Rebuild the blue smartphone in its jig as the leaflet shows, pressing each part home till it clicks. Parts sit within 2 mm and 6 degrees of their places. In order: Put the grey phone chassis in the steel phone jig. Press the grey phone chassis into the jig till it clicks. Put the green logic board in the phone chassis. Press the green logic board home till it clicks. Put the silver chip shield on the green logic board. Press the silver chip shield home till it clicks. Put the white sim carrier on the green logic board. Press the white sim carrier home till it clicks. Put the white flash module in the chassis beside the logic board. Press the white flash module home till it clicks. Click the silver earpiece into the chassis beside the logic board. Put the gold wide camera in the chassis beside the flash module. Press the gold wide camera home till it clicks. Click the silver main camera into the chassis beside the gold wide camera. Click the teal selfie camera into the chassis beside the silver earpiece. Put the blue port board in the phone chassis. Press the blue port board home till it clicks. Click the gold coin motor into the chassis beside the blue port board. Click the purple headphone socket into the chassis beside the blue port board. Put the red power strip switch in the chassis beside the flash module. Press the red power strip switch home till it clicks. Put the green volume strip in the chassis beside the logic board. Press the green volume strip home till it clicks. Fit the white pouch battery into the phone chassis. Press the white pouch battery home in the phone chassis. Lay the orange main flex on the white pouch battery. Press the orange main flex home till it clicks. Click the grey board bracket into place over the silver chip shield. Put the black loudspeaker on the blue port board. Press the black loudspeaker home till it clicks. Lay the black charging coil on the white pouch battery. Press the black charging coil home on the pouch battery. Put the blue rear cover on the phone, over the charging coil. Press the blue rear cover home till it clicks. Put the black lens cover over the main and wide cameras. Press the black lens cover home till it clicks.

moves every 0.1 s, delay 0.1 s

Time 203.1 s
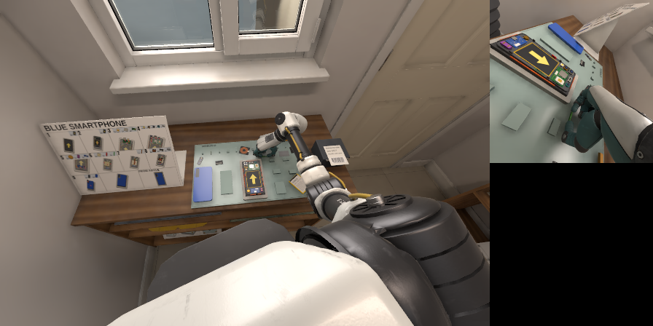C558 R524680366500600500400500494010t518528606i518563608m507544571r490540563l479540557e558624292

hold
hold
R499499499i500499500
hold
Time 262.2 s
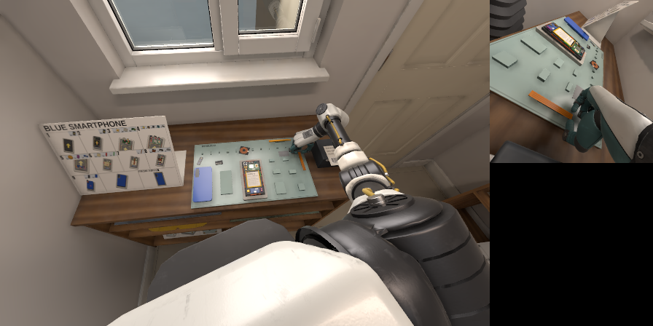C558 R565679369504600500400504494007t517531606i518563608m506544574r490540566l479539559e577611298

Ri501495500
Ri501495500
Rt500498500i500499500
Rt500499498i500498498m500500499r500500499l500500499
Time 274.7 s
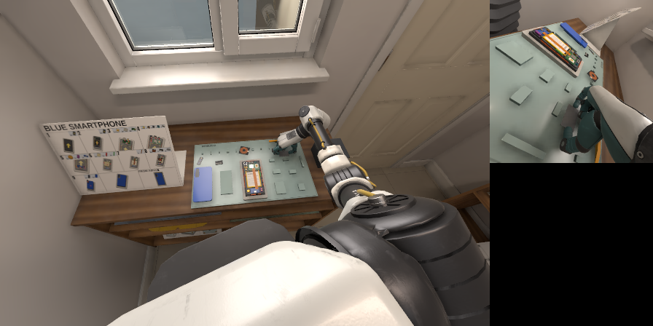C558 R547680369499600500401499490026t516518607i516575608m506544572r490541564l479539558e569616298

R499498499m500500498r500500498l500500498
R500496499
R500494499
R500492499
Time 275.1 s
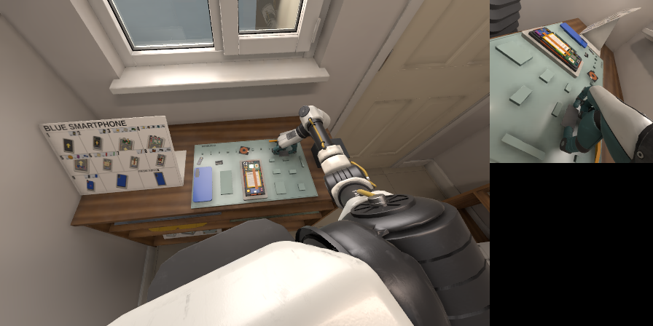C558 R547680369499600500401499490026t516519606i516575607m507544570r490540562l479539556e569616297

R499491499
R499492499
hold
hold
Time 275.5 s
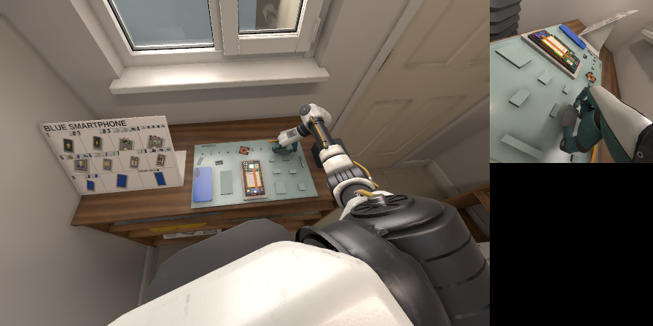C558 R547678369499600500401499490026t516519606i516575607m507544570r490540562l479539556e570616297

hold
R498491498
R494483495
R483477489
R472478482
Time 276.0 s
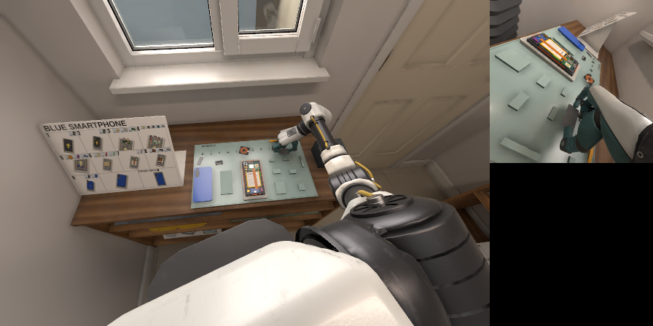C558 R544673368500600500401500490026t516519606i516575607m507544570r490540562l479539556e572616295

R461485476
R457493473499499500500
R454498473
R454499473
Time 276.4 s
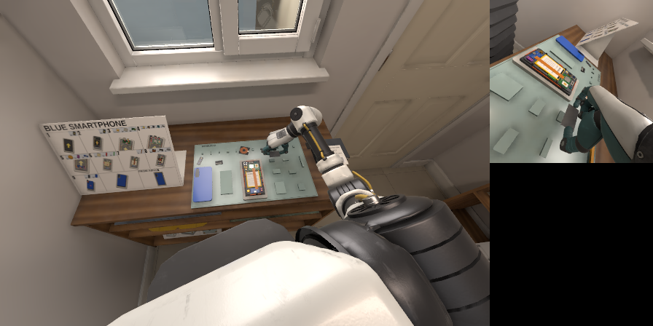C558 R529670359500600500401500489026t516519606i516575607m507544570r490540562l479539556e570622288

R455499474500499501500
R459501475
R467504479
R475506484
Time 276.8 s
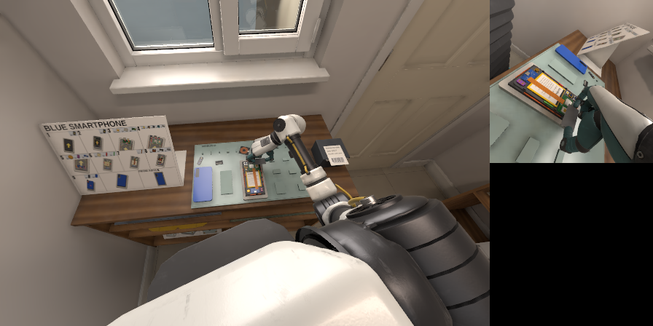C558 R514671350499600500401499488026t516519606i516575607m507544570r490540562l479539556e560629281

R486506491
R493503496
R498501499
hold
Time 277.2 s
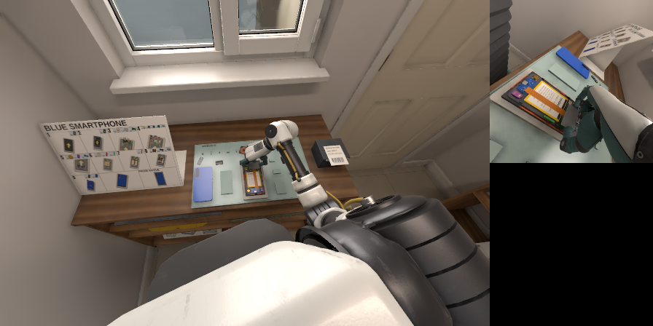C558 R510673348499600499401499488026t516519606i516575607m507544570r490540562l479539556e556631279

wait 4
R500499500
hold
hold
hold
R499500499501500499500
R499501499
R498501499
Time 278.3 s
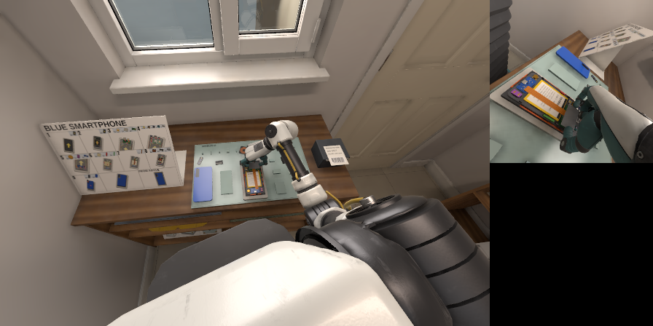C558 R510673348499600500401499488026t516519606i516575607m507544570r490540562l479539556e556631278

R499501499
hold
R499500499
hold
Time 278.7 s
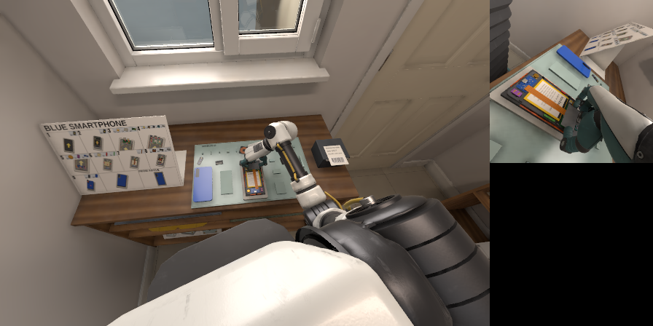C558 R510674348500600500401500488026t516519606i516575607m507544570r490540562l479539556e556631278

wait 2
Ri500499500
Rt499500500i500499500
Rt499498501i500502500
Rt499496502i499504501
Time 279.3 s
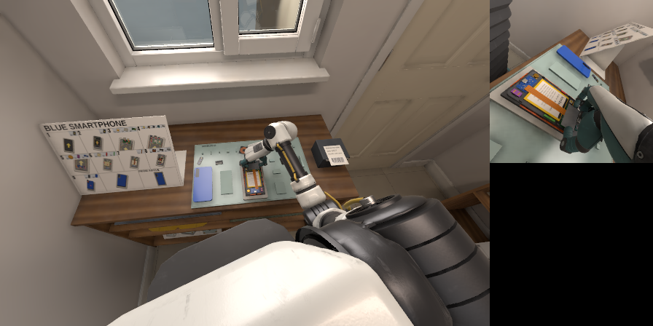C558 R510674348500600500401500488026t516518607i516575607m507544570r490540562l479539556e555631278

R500499500
Rt500498501
hold
Ri500502501
